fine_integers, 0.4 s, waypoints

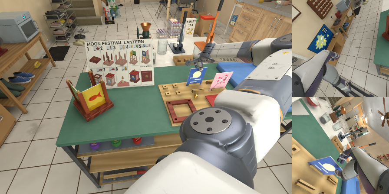R 270 -864 151, -14 -38 -91, 73 -66 16, 26, tips 15 26 125, 24 67 125, 6 67 125, -10 40 66, -21 39 59. L 594 52 274, 0 0 -100, -100 0 0, 96, tips 15 12 123, 21 -106 124, 4 -106 125, -13 -107 122, -28 -104 102. Base. Head -54 44. Camera 98 -66 621, 42 -58 -69, -81 -58 0
27005,-86372,15054,25877,10947,-4134,2625,1497,2621,12456,2387,6748,12510,643,6743,12548,-983,3988,6606,-2106,3936,5908,59382,5243,27373,22221,-22196,1,9600,1503,1196,12309,2111,-10564,12424,401,-10618,12530,-1256,-10692,12153,-2815,-10436,10223,0,0,0,-9468,7682

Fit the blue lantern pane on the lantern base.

27094,-86434,12983,25864,10943,-4126,2596,1510,2610,12455,2385,6753,12508,642,6748,12545,-988,3979,6603,-2079,3940,5916,59382,5225,27367,22223,-22193,-5,9600,1502,1196,12309,2112,-10564,12424,401,-10617,12530,-1256,-10692,12153,-2815,-10436,10223,-3,6,1,-9466,7680
